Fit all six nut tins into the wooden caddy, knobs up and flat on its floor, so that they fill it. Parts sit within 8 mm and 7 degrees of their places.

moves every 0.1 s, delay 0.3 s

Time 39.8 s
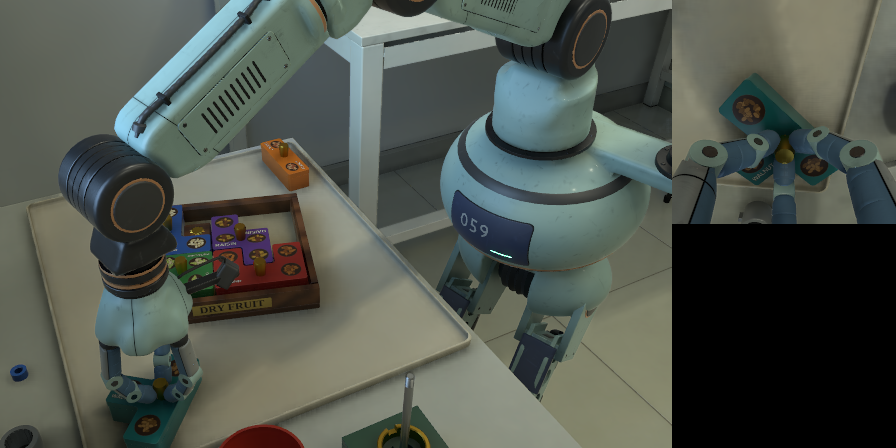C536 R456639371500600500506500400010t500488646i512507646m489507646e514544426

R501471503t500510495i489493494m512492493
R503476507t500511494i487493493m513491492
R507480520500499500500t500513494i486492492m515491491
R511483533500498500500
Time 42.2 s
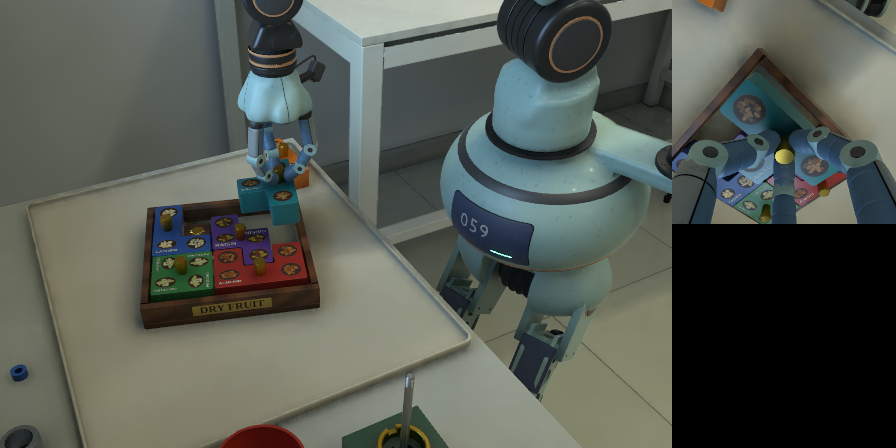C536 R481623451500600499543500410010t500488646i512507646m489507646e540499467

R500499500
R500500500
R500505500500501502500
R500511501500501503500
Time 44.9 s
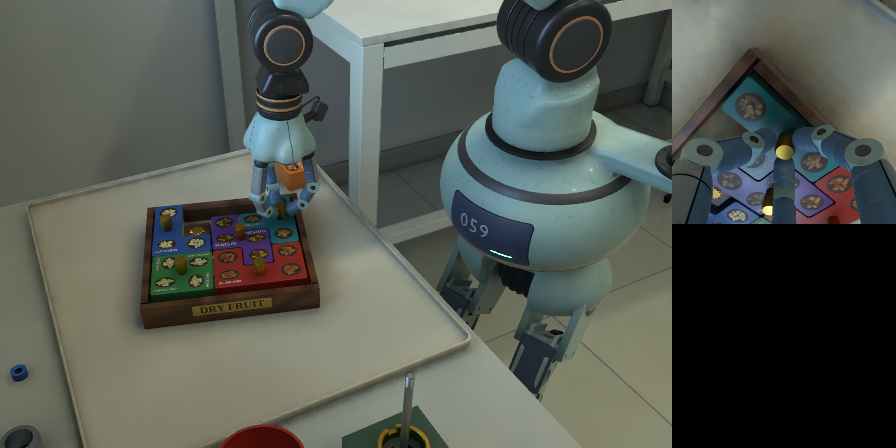C536 R481636451495600499543501410019t500483646i515509646m485509646e532504464

R499487534499518499500
R499491544499530499500i501500500
R498494549500539498500
R498498549500543498500
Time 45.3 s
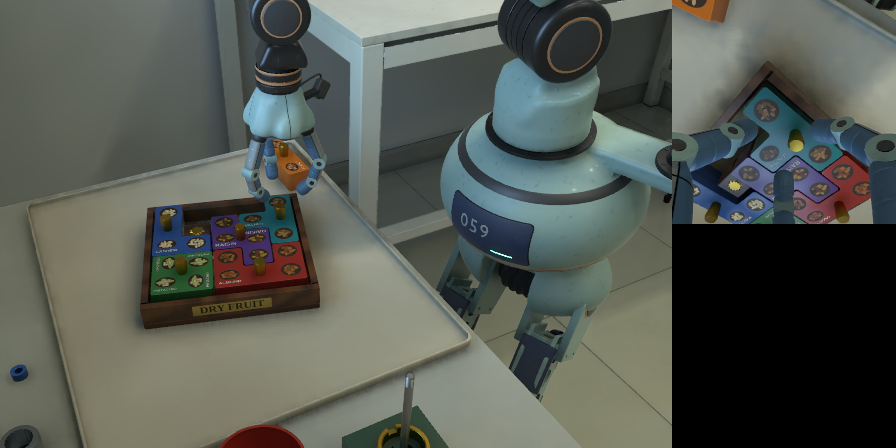C536 R481629457496600499535501406049t500467647i528517647m472516646e537501468

R498500548500544499500
R499502547500544499500
R499505546500541499500
R499508538501530499500
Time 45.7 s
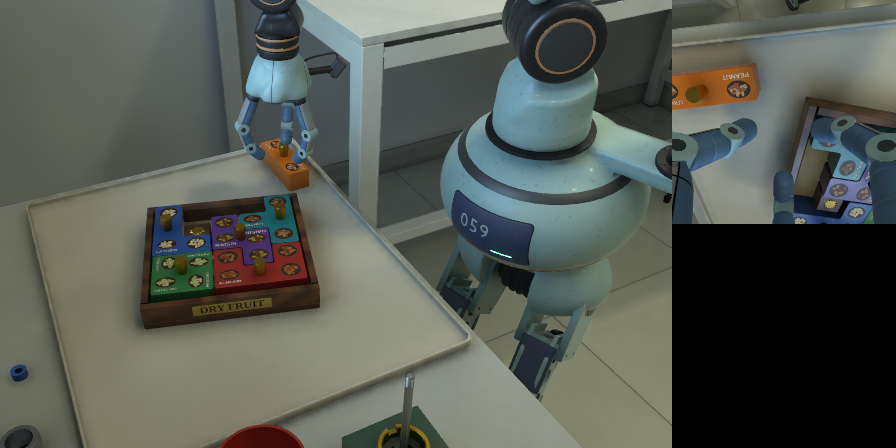C536 R480627478498600499477499403050t500467647i529516647m471516646e538499475

R500510529501518499500
R500510517501508500500
R500509507
R500505501
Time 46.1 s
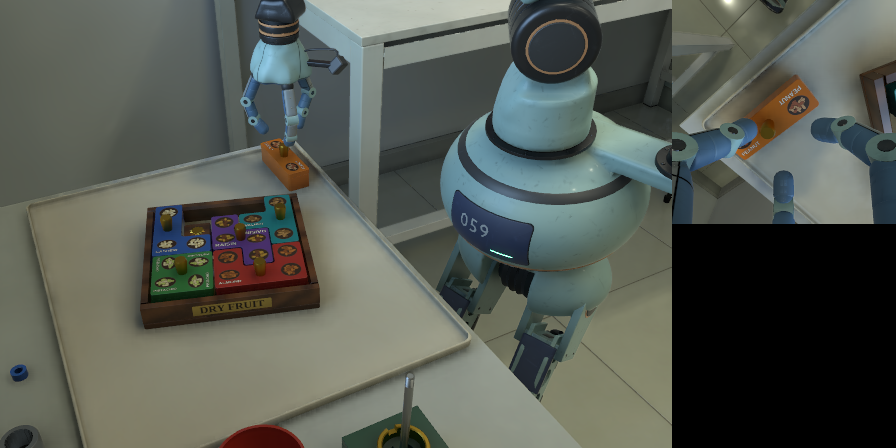C536 R479630497500600499429499429050t500467647i529516647m471516646e532501483

hold
R500500500
hold
R500501500t500506500i495497500m505498500
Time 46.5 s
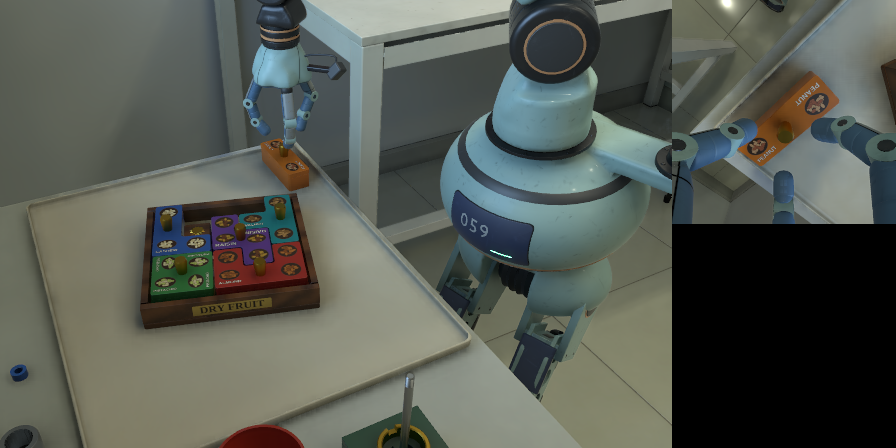C536 R479633499500600500428500431050t500467647i529516647m471516646e530502484

R499506499500501500500t500512500i489494500m510495500
R499511499t500512500m510495500
R498514500t500512500i489494500m510494500
R499514500t500511500i489494500m510494500
R500511500t500505500i495497500m509494500
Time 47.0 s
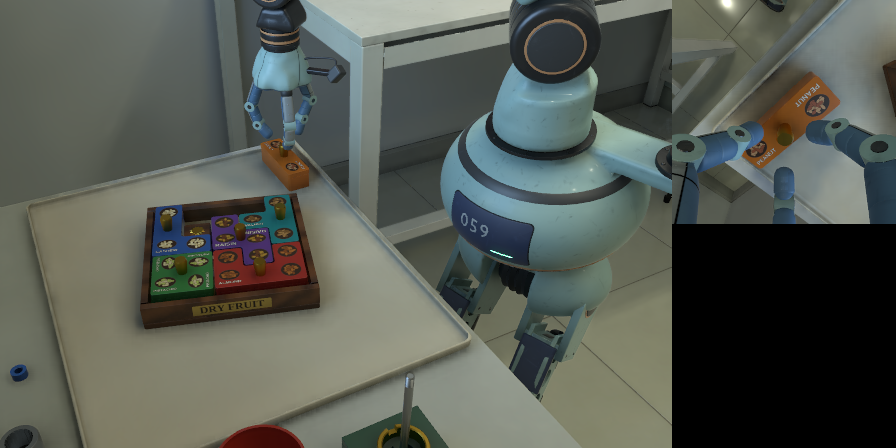C536 R479635499500600500427500431036t500475647i523513647m477514646e530503484

R500507499t500505500i495497499m504497500
R500504499t500501500m501500500
Rt500506497i492495496m506497496
Rt500510495i487492493m512494493
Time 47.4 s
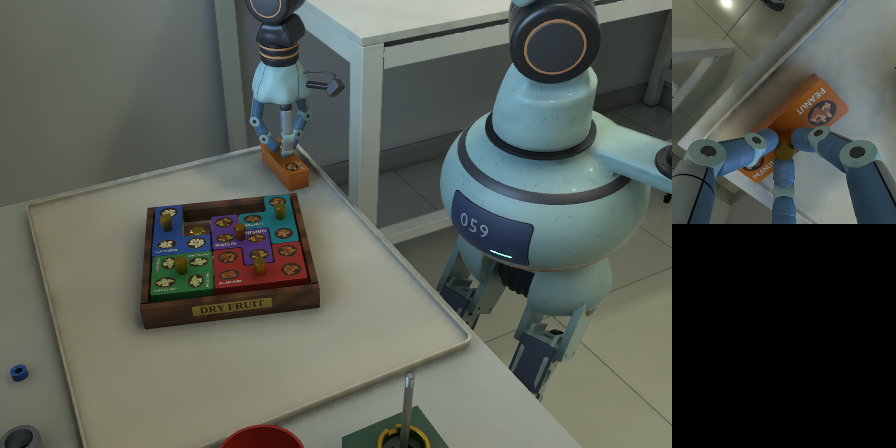C536 R479640499500600500427500431014t500486647i513508647m487508647e525505485

Rt500509495i489494494m510495494
R500499501i489493494m510495495
R500494500
R500488500m510494495
R500477500
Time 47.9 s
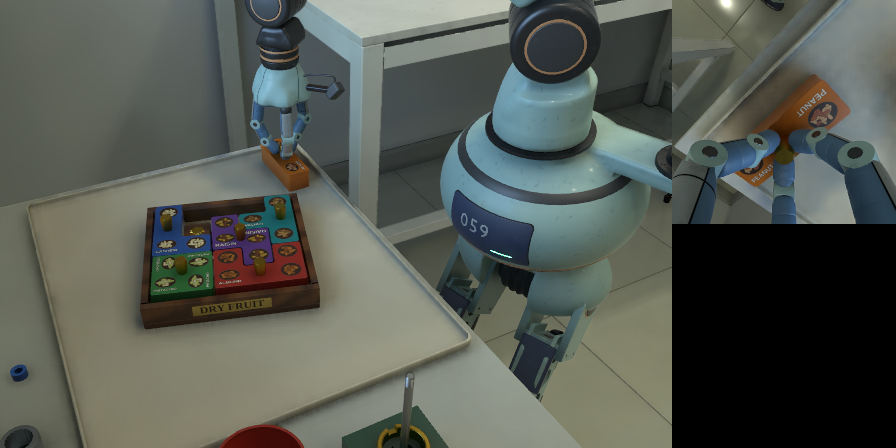C536 R479641499500600500427500431010t500488646i511507646m488507646e524506485

R500468499
R498468495t500510495i488492492m511494493
R494472490500498499500t500511494i486491491m513493492
R488477478500488499500t500512494i485490490m515492491
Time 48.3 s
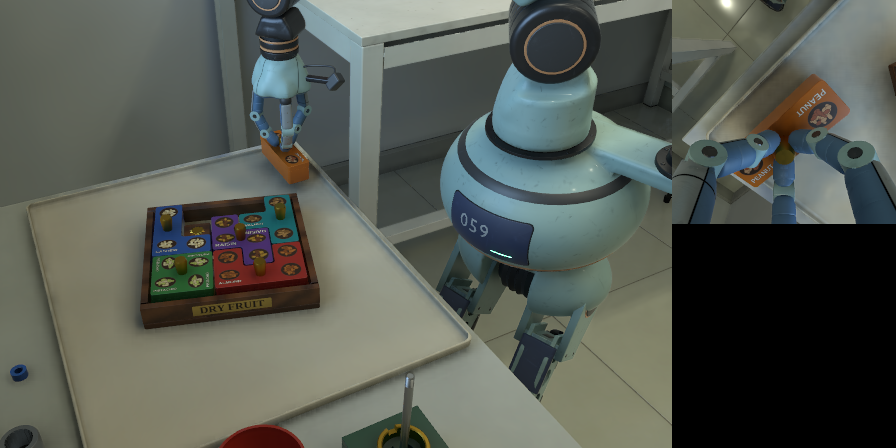C536 R479633499499600500427500431010t500488646i511507646m488507646e531502483

R484482468500477500500i485491491
R482486462499466500500m514492492
R481489461499459499500
R480493460499457500500
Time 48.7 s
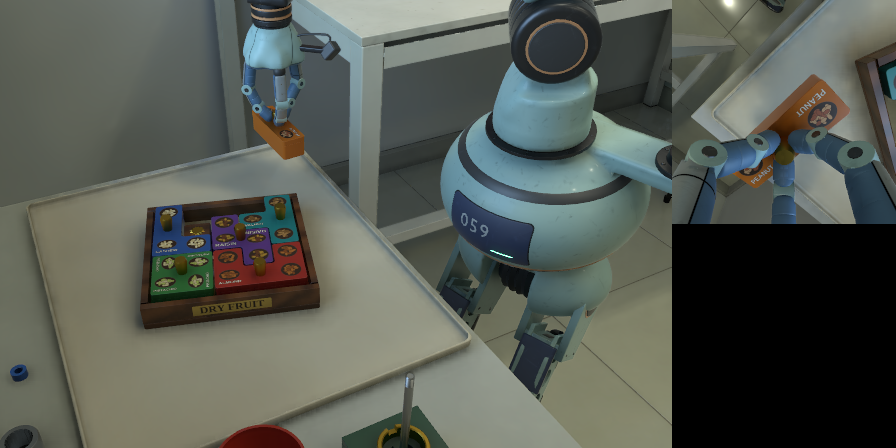C536 R475622492500600500437500423010t500488646i511506646m488507646e537499479

R480496460499457500500
R481500461499458500500
R482503463499461500500
R486508469499472500500
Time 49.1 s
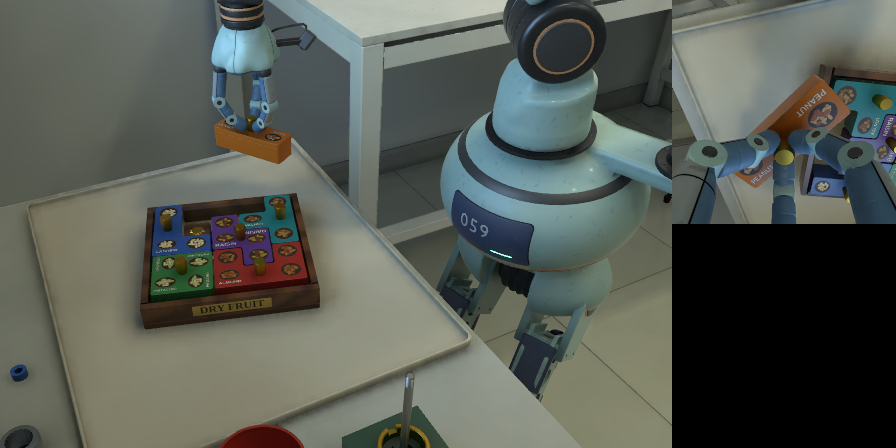C536 R468618476500600500485500401010t500488646i511506646m488507646e535500475

R490511478500485501500
R494511488500495501500
R498510495
R500505499499500500500
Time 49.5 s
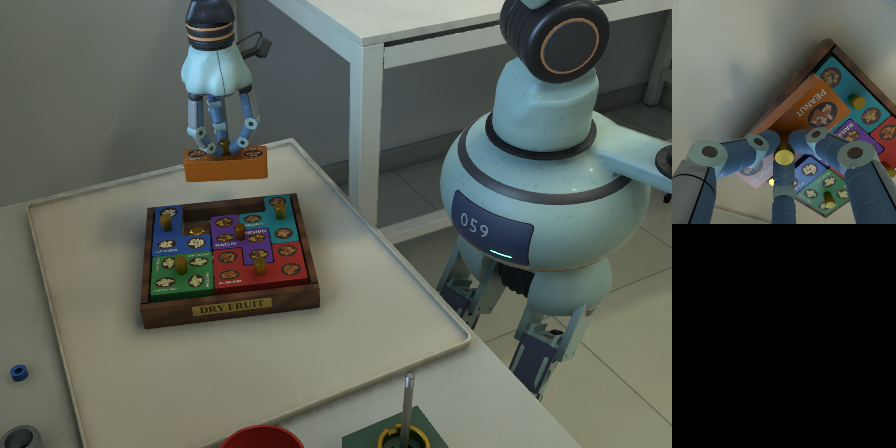C536 R461620459501600500541499409010t500488646i511506646m488507646e528505469

hold
R500500501
hold
hold
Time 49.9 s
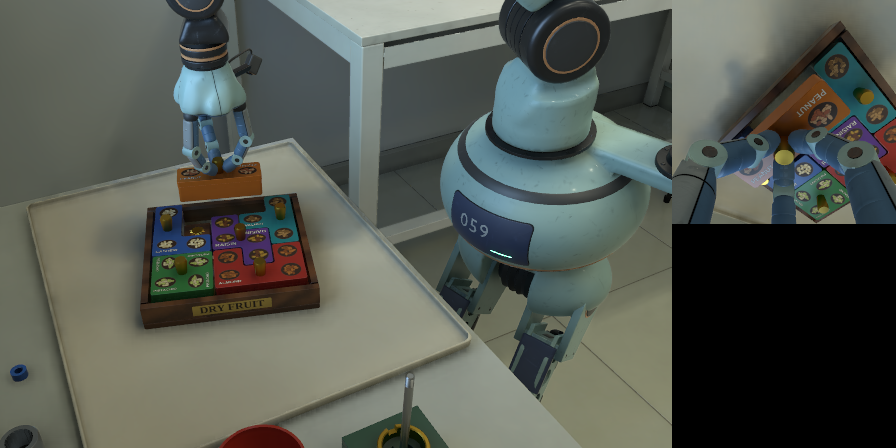C536 R459623457501600499544499410010t500488646i511506646m488507646e526507468

hold
R500505499
R500511499
R500514499
R500513500501500500500
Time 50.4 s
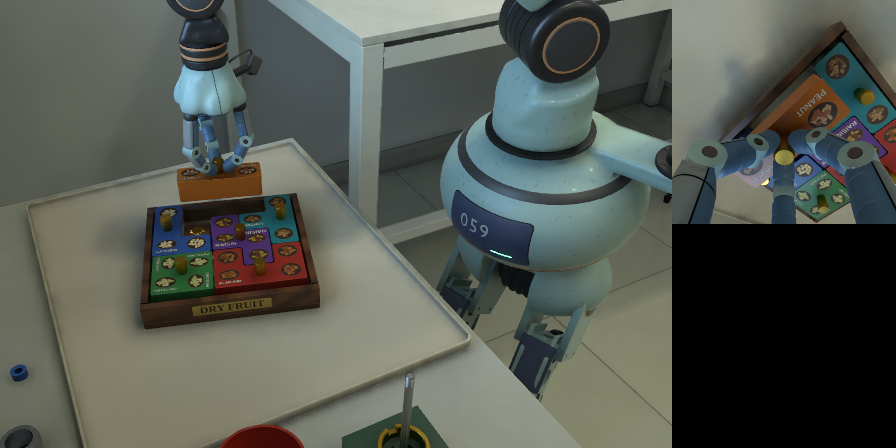C536 R459623457501600499543499410010t500488646i511506646m488507646e525507468

R500511500
R501510499
R500510499i486490491
R500510499
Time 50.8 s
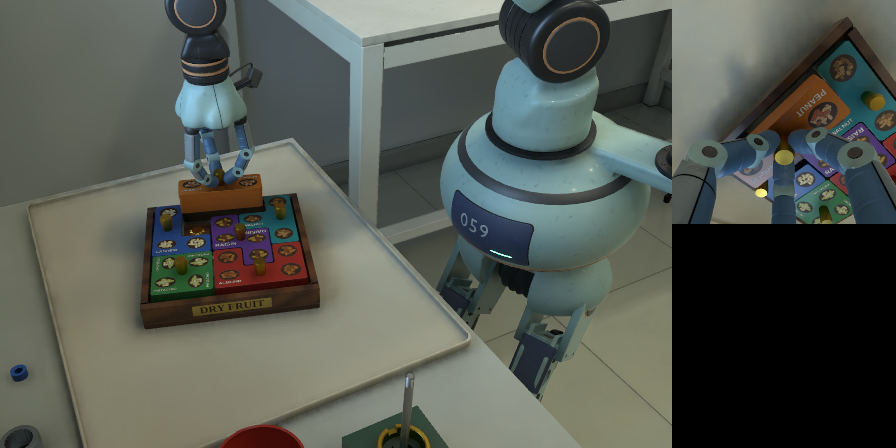C536 R459629457501600500543500410010t500488646i511506646m488507646e522509467

R500511500
R500511500
R500509500
R501507500
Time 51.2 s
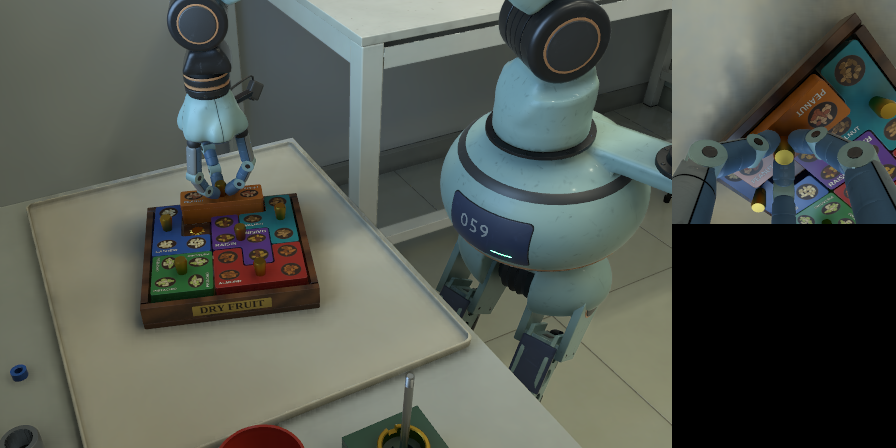C536 R460634456501600500543500410010t500488646i511506646m488507646e520511467

R500505500
R500503500
hold
hold
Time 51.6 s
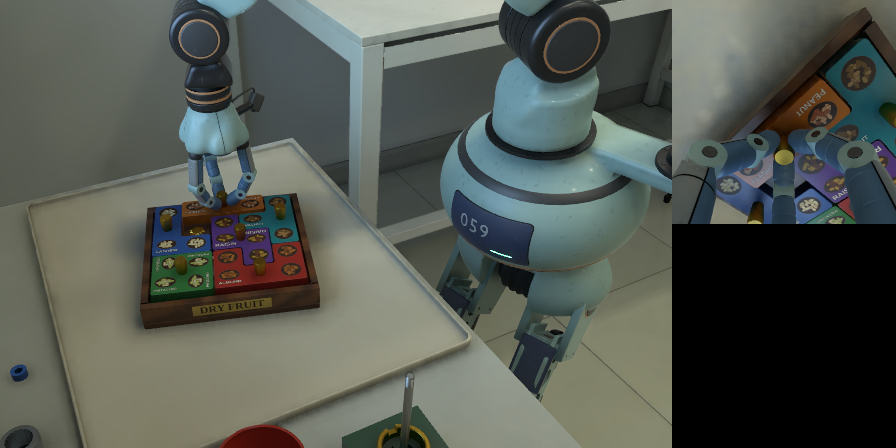C536 R460638457501600500543500410010t500488646i511506646m488507646e518513466

Rt500509495i489492493m510494494
Rt500503498i496497498m504498498
R500499500t500499500i501501500m499501500
R500498500t500497500i503502500m497502500
R500496500t500495500i504503500m496502500
R500492501t500483500i515509500m485509500
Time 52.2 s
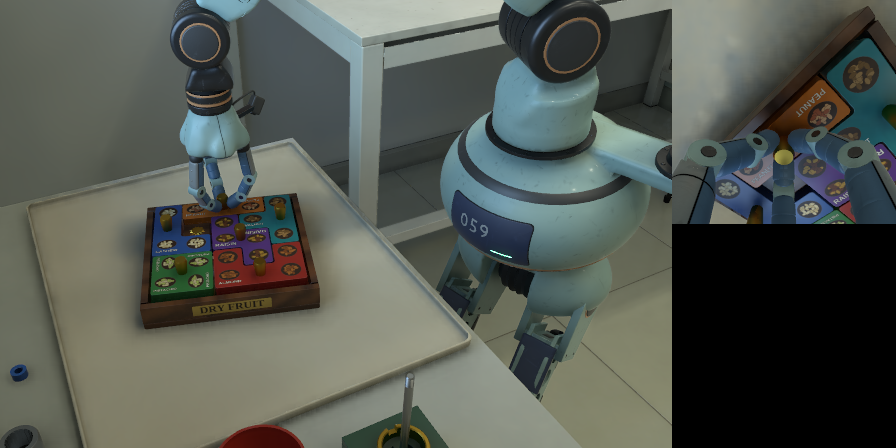C536 R460638456501600500543500410012t500486646i512506646m487507646e518513466

R500487501t500482500i515509500
R500481500t500487500
R504474500
R509468502
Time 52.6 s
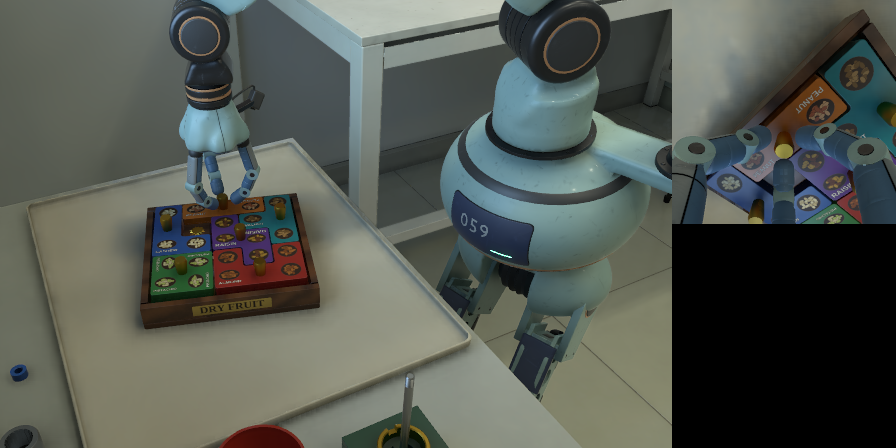C536 R460636457501600500543500410032t500476646i520512647m479512646e519512467

R518466504
R525467505
R529473506
R527480506500500499500
